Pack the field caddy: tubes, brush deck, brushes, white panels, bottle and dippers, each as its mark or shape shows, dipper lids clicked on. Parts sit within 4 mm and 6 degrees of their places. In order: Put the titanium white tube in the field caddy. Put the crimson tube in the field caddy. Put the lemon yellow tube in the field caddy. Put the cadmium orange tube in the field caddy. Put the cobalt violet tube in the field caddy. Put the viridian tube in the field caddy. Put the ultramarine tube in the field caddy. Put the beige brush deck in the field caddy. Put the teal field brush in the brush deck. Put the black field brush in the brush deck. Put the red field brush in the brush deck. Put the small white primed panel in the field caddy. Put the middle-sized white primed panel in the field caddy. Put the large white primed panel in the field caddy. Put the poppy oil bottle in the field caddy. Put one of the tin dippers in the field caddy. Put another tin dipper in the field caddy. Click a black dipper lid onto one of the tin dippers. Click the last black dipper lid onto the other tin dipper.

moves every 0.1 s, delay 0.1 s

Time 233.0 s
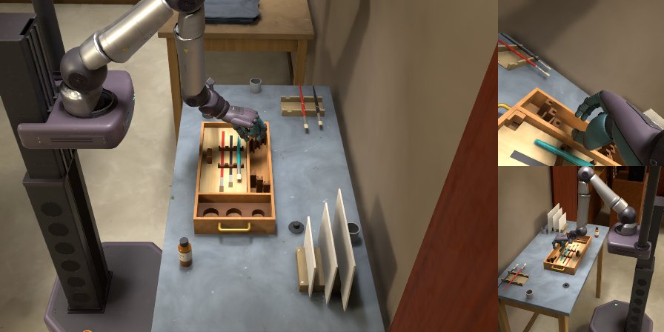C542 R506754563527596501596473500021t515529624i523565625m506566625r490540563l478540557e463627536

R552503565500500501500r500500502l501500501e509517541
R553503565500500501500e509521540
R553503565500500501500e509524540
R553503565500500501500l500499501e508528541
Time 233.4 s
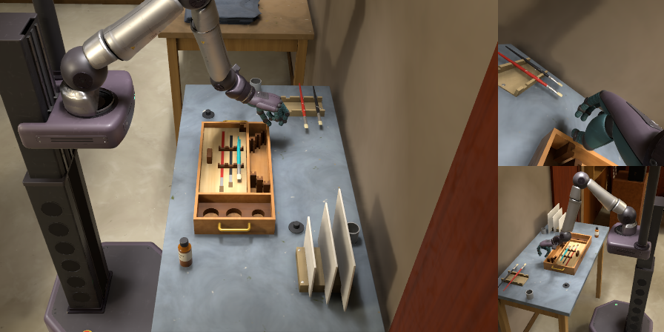C542 R524755585525597501597475501022t515529624i523565625m506566625r490540566l479540559e465633549

R553503565500499501500
R553503564500499501500
R553503563500499501500
R553504563500500501500
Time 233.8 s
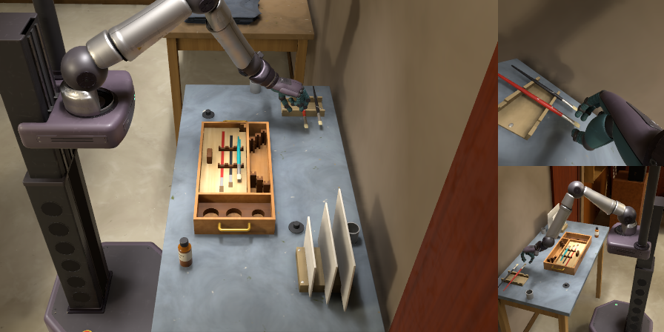C542 R542757607523597500597477501022t515529624i523565625m506566625r490540566l479539560e468643563

R550507560500500501500
R537517544
R523525526
R510521509
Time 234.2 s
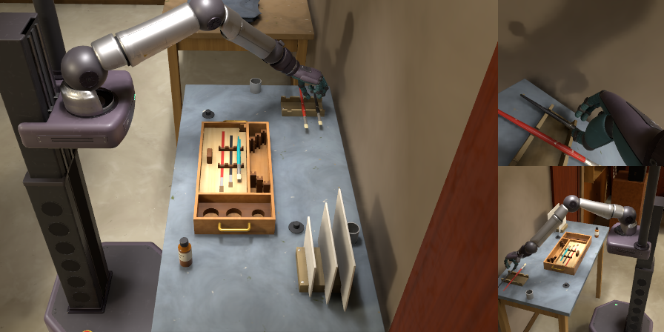C542 R559760627522598500598478502022t515529624i523565625m506566625r490540566l479539560e471661573

R504512502
hold
hold
R499500498500500500500
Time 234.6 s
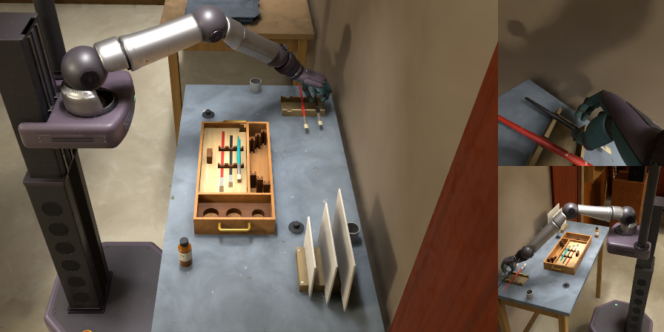C542 R562765630522598500598478502022t515529624i523565625m506566625r490540566l479539560e472669576

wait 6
R499498498
hold
hold
hold
